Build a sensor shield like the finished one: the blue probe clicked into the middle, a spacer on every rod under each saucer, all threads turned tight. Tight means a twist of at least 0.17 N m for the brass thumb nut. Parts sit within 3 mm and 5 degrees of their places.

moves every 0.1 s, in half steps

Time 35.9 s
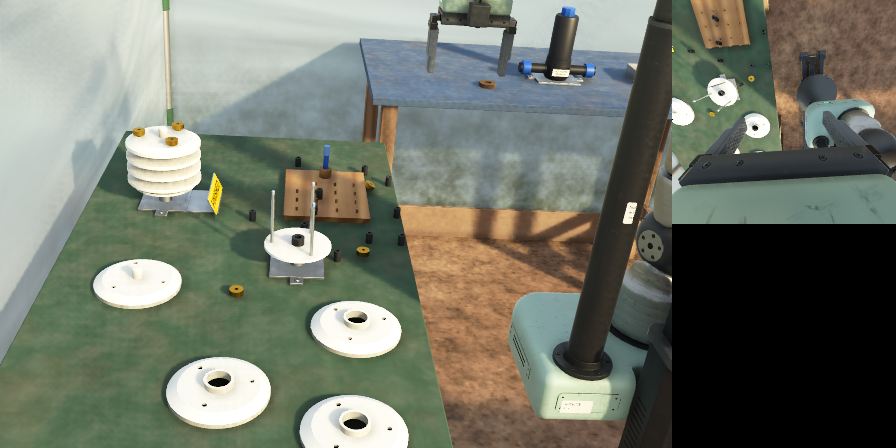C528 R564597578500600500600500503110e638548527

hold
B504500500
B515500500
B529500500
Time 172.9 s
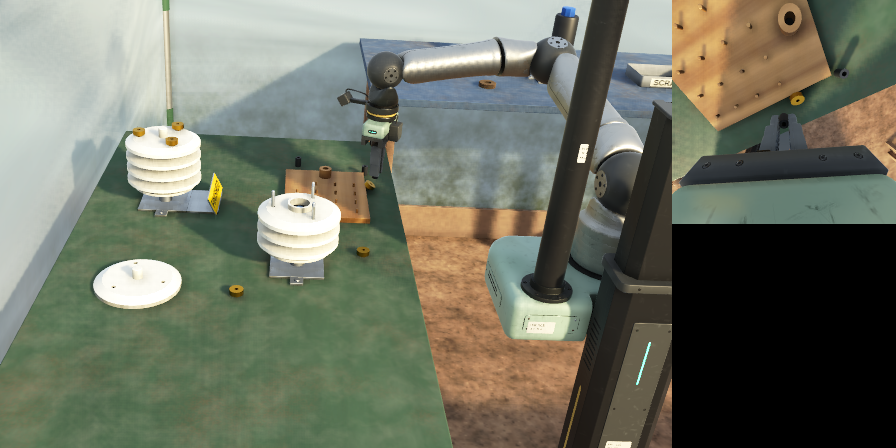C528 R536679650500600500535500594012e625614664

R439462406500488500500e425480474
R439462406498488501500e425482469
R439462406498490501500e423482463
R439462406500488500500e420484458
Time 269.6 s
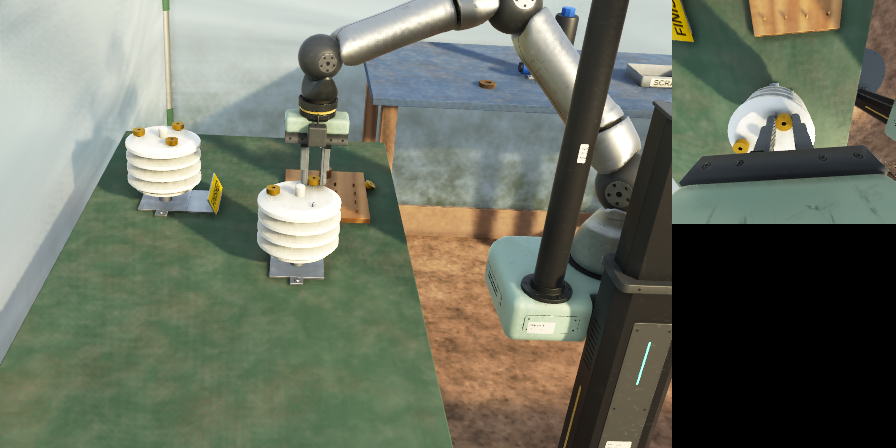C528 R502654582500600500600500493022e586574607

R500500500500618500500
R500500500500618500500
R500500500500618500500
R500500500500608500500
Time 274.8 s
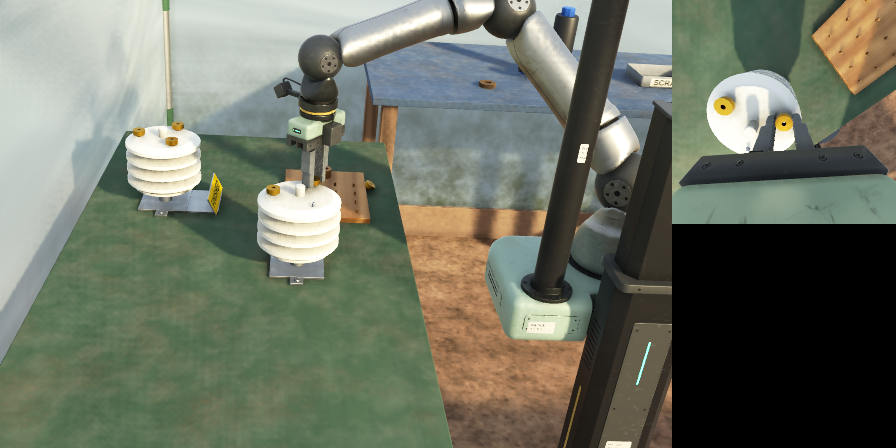C528 R502654582500600500560500580024e585578613

R500500500500616500500
R500500500500616500500e505480469
R500500500500618500500
R500500500500618500500
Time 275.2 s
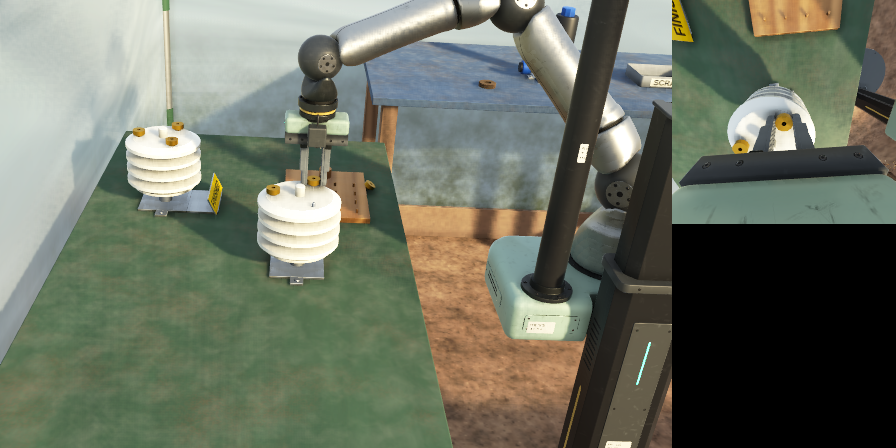C528 R502654582500600500600500492024e587573605

R500500500500618500500
R500500500500618500500e502486471
R500500500500618500500
R500500500500610500500
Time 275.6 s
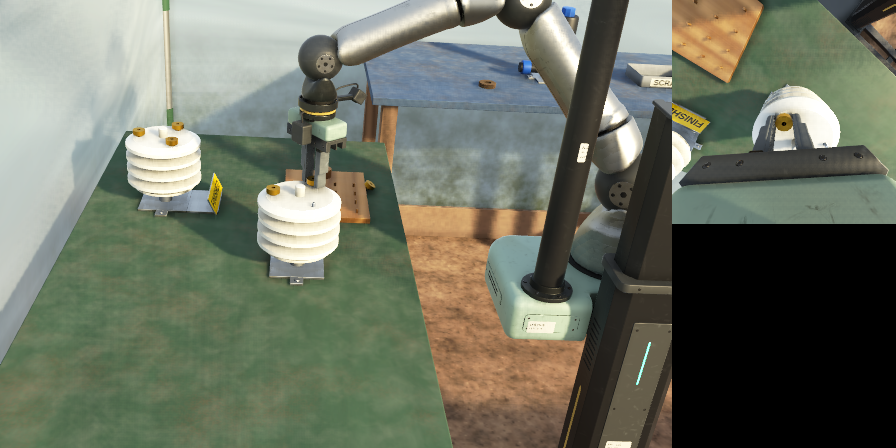C528 R502654582500600500565500424024e587570598

R500500500500568500500
hold
hold
hold
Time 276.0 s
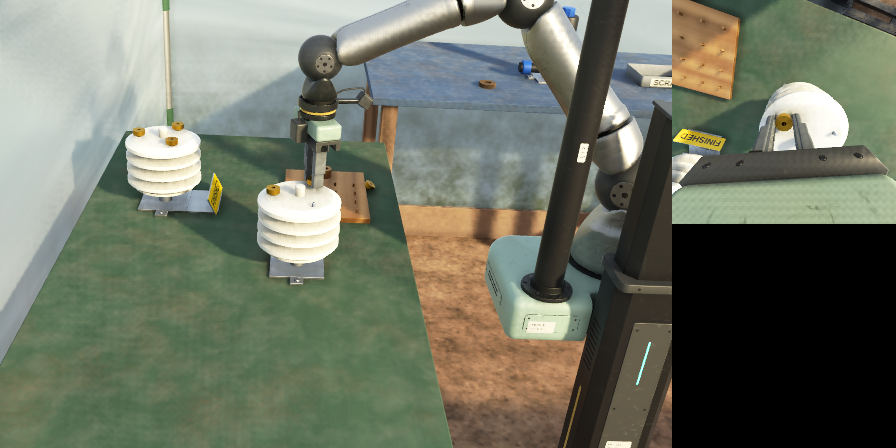C528 R502654582500600500540500408024e588569596

R500500500500450500510
R500500500500400500500
R500500500500384500500
R500500500500382500500
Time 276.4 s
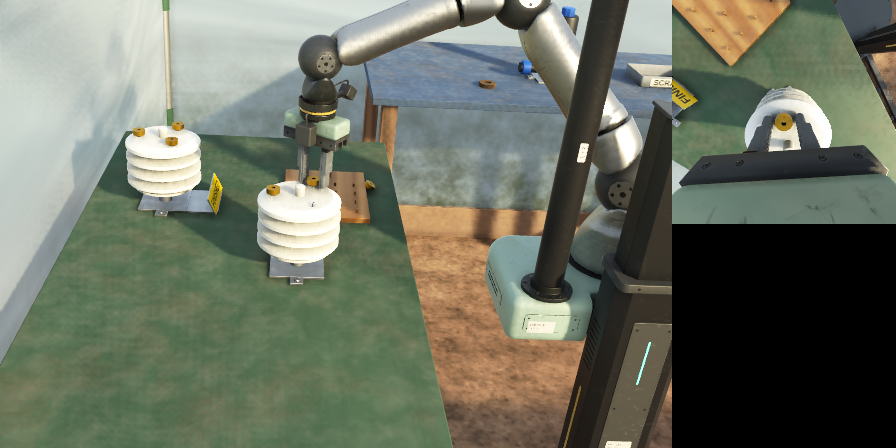C528 R502654582500600500584500446034e587570600

R500500500500382500500
R500500500500382500500e495518535
R500500500500382500500
R500500500500382500500
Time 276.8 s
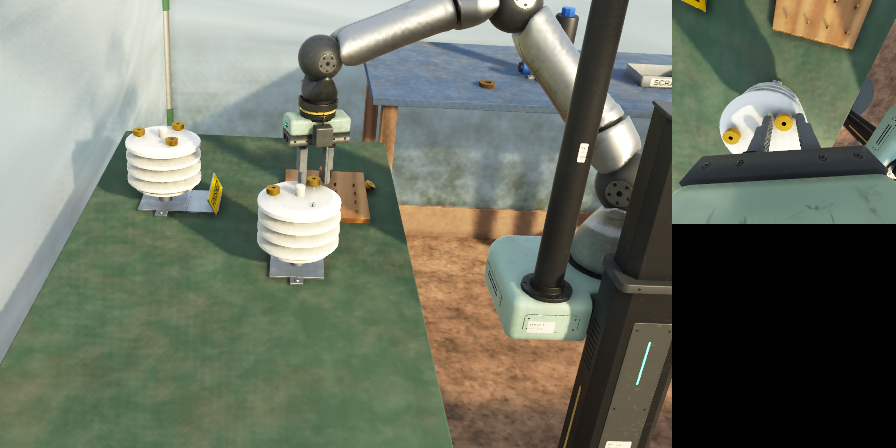C528 R502654582500600500591500542034e586574607

R500500500500382500500e492524535
R500502500500384500500
R499500503500384500500
R500500500502382499500e491528533
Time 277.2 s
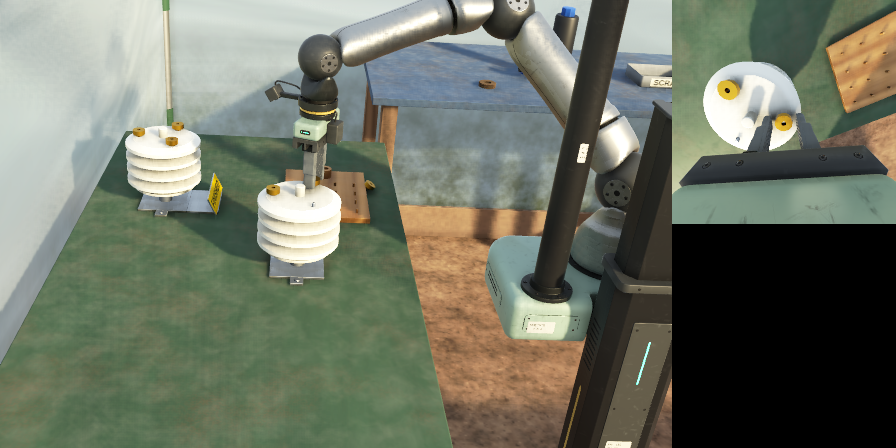C528 R502654582500600500524500597034e585578614

R500502500500382500500
R500502500500382500500
R501500497500382500500e491532528
R500500500500384500500
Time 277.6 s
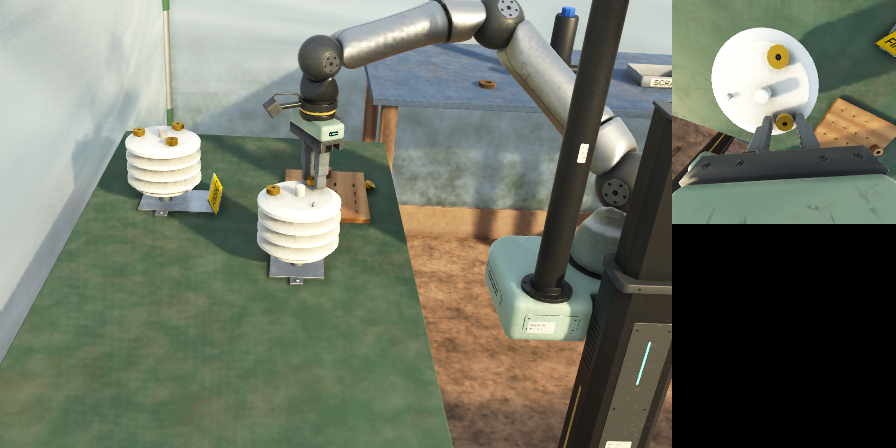C528 R502654581500600500439500579034e583585620

R499500503500384500500e490534527
R500500500500382500500
R500502500500382500500e490534522
R500500500501382502500
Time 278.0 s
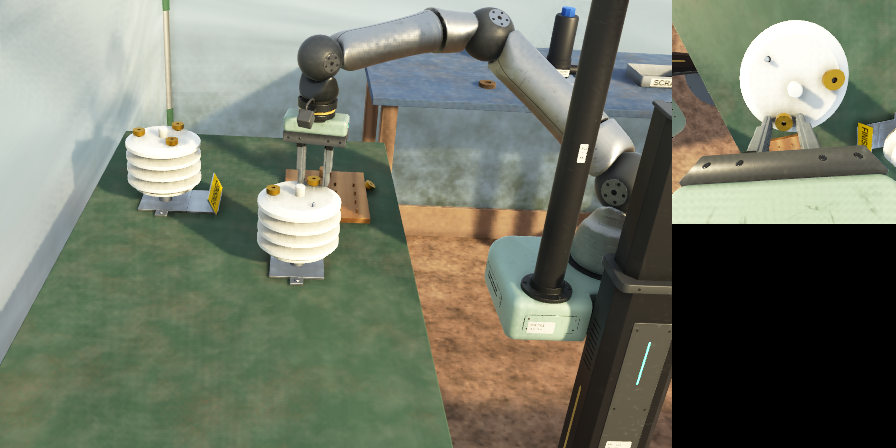C528 R502654582500600500400500502034e581593626

R500500500501382502500e488534519
R500500500500382500500
R500502500500382500500e487534514
R500500500500392500500
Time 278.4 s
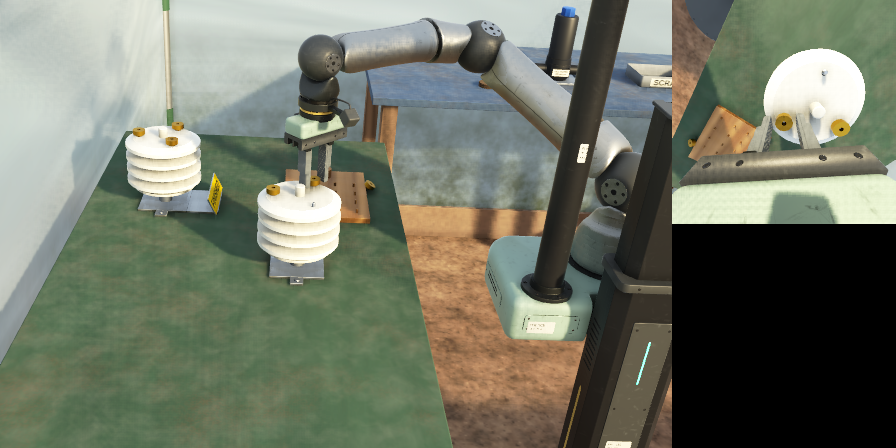C528 R502654582500600500436500423034e579600630

R500500500500432500500
hold
hold
R500500500500500500500
hold
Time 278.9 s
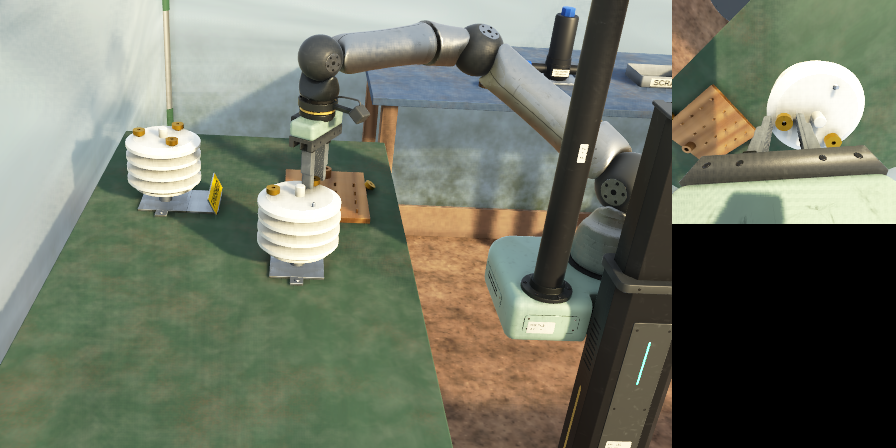C528 R502654582500600500452500412034e578602630

R500500500500508500466
R500500500500550500500e502490496
R500500500500594500500
R500500500500614500500e508470486
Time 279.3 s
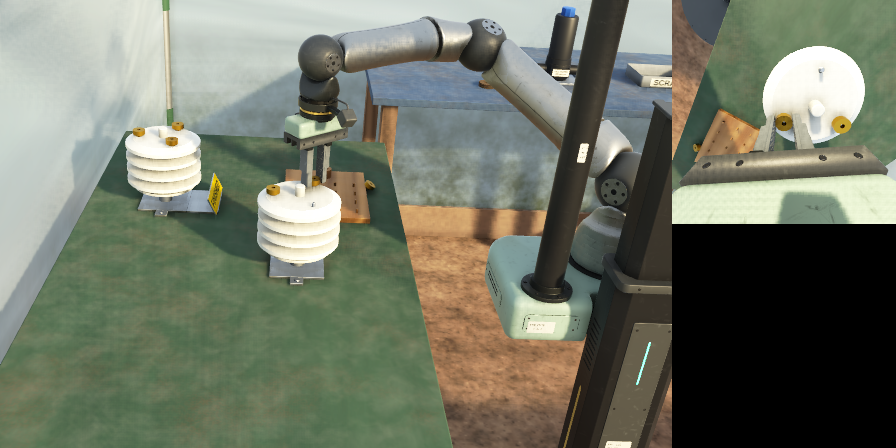C528 R502654582500600500417500444023e579599629

R500500500500618500500
R500500500500618500500e508470482
R500500500502618499500
R500500500500618500500
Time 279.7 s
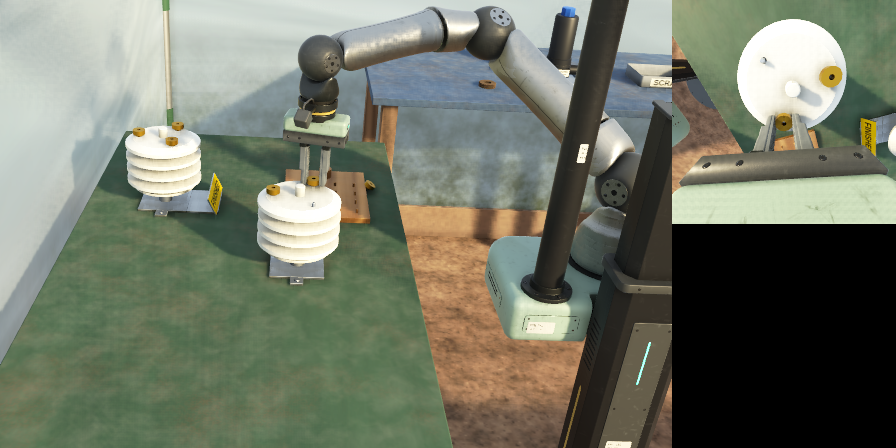C528 R502654582500600500405500530023e581592625

R500500500500618500500e509470479
R500500500500618500500
R500500500500618500500
R500500500500618500500e508470474
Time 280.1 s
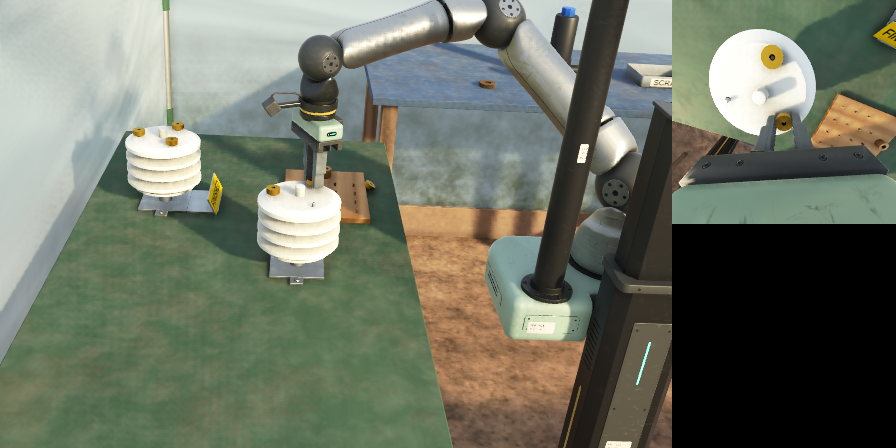C528 R502654582500600500464500593022e583584620

R500500500500618500500
R500500500500618500500
R500500500500618500500e506476471
R500500500500618500500
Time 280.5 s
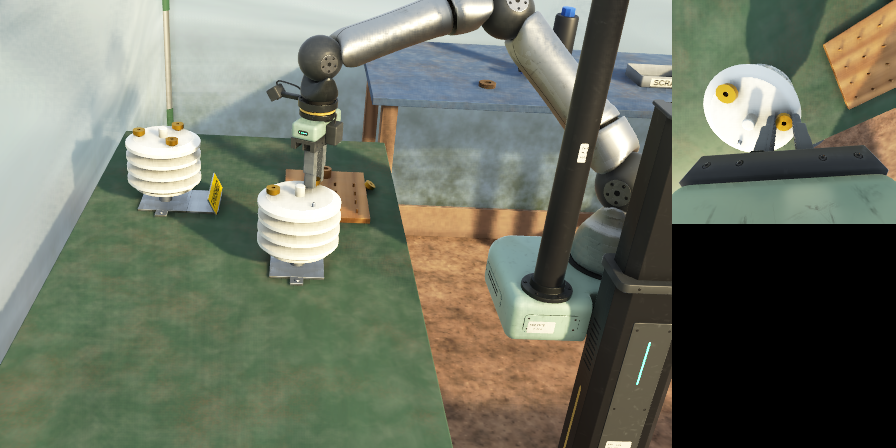C528 R502654582500600500551500586022e585578613

R500500500500618500500
R500500500500616500500
R500500500500616500500e504482470
R500500500500618500500
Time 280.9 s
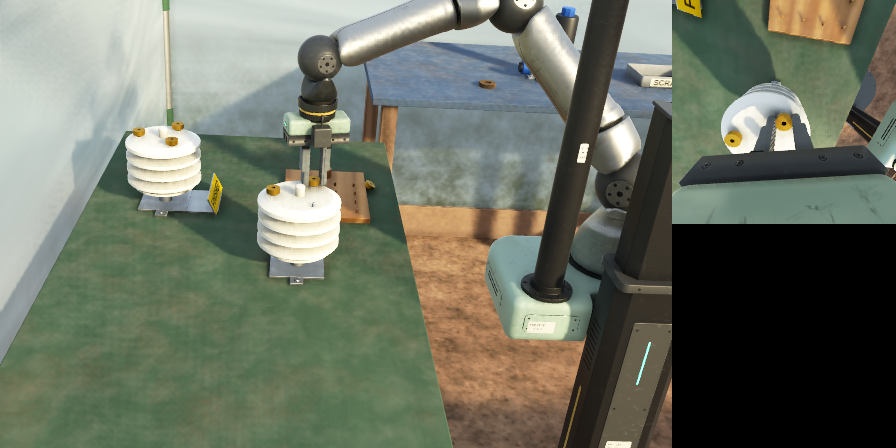C528 R502655582500600500599500515022e586574606

R500500500500618500500
R500500500500618500500
R500500500500618500500e503488473
R500500500500618500500
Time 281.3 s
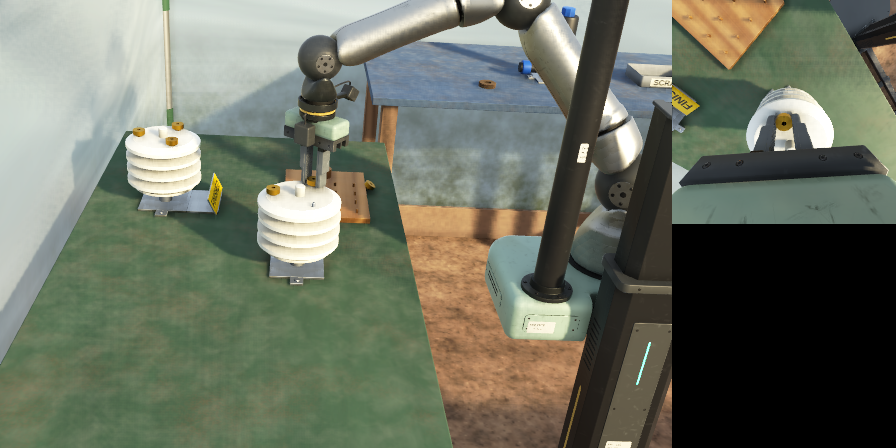C528 R502655582500600500573500432022e587570599

R500500500500610500500
R500500500500568500500
hold
hold
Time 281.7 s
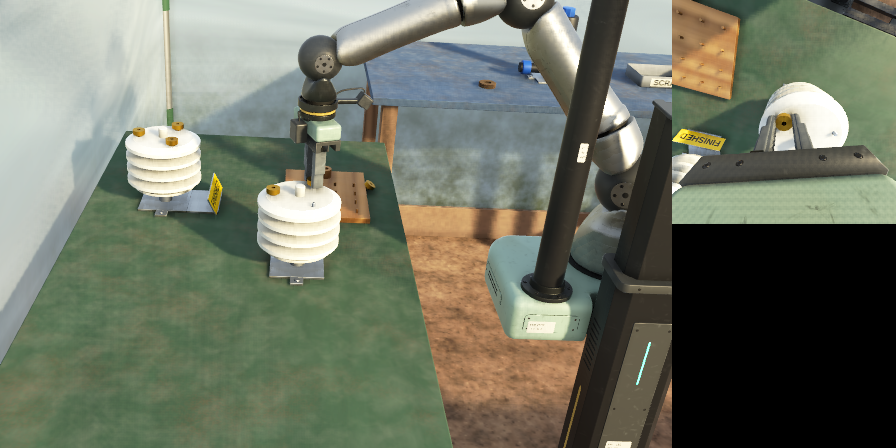C528 R502655582500600500540500408022e588569595

R500500500500500500500
hold
R500500500500492500512
R500500500500450500500
R500500500500406500500
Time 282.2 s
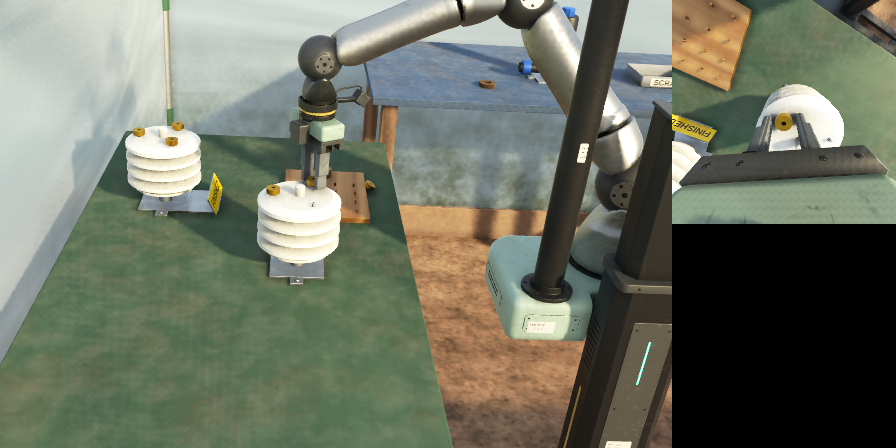C528 R502655581500600500554500416034e587569596

R500500500500386500500
R500500500500382500500
R500500500500382500500
R500500500500382500500
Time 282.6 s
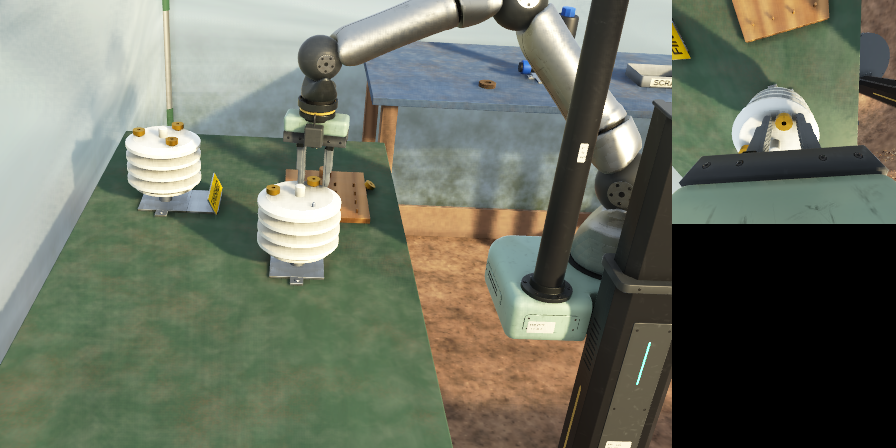C528 R502654582500600500599500488034e587571602

R500502500500382500500e495520535
R500502500500384500500
R501500502500384500500
R500498500500382500500e492522535
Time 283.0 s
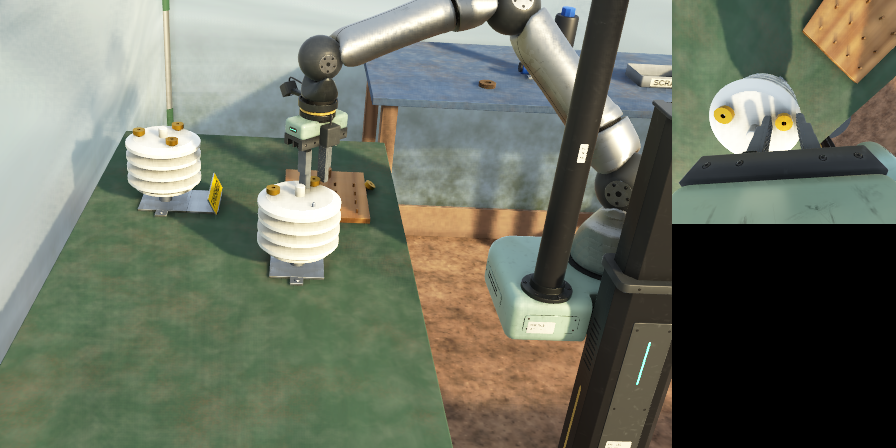C528 R502654581500600500563500577034e586575609

R500500500500382500500
R500502500500384500500
R502500499500382500500e491530533
R500500500500382500500
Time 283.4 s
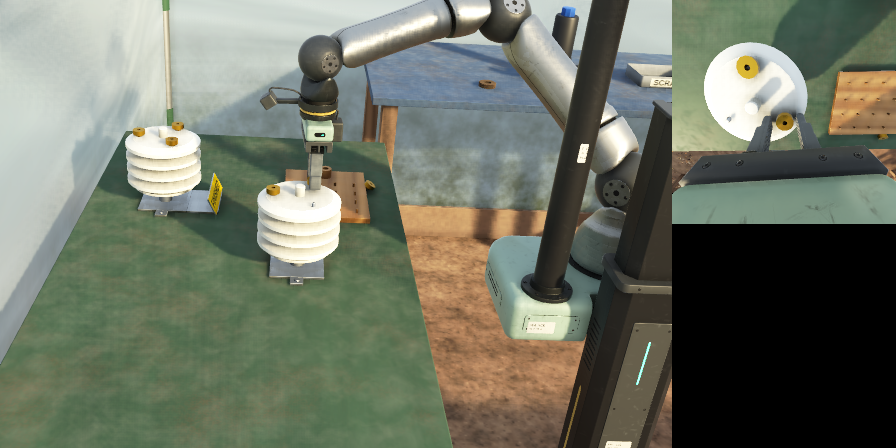C528 R502655582500600500479500598034e585581616

R498502501500382500500
R499500498500382500500e489532529
R500500500500382500500
R501500502500382500500e490534527
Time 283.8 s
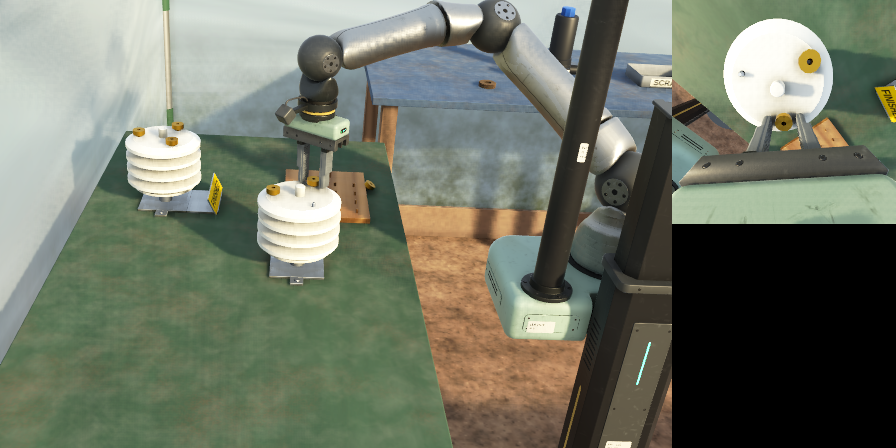C528 R502654582500600500411500545034e582588623

R500500500500382500500
R498502501500384500500e489534520
R499500498501384502500
R501500497501382502500e489534518
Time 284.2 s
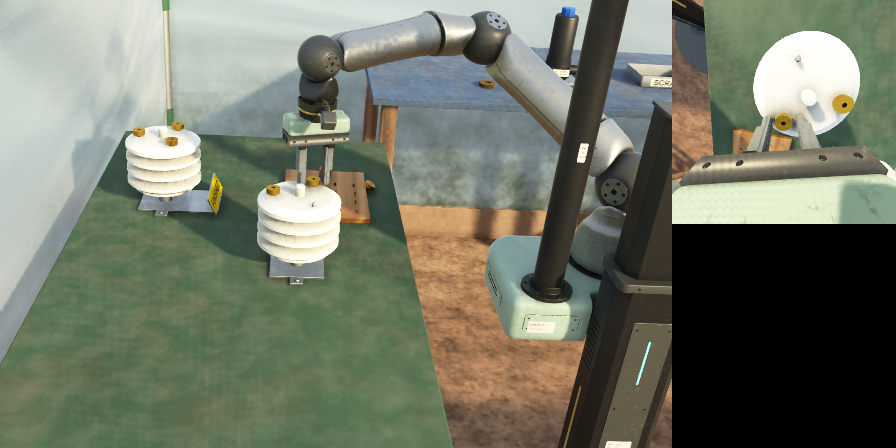C528 R502655582500600500405500469034e580595627

R502500499500382500500
R498502501500390500500
R500500500500432500500e493520508
hold
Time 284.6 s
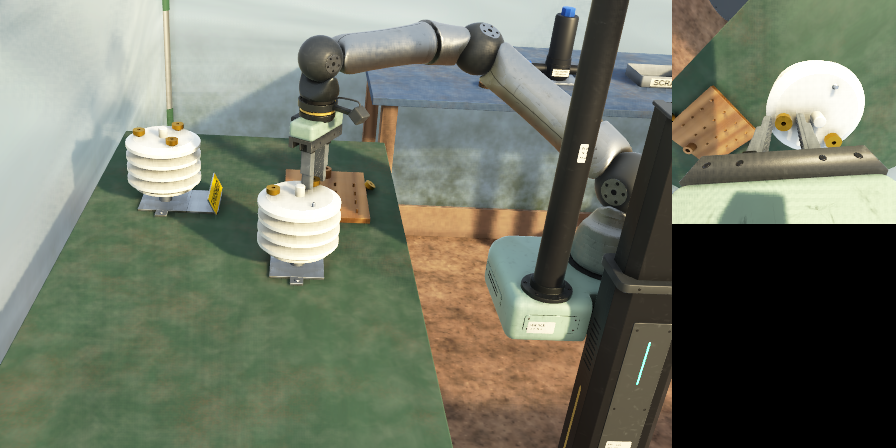C528 R502655581500600500451500413034e578601630

R500500500500498500500
R500500500500500500500
hold
R500500500500508500466
R500500500500550500500
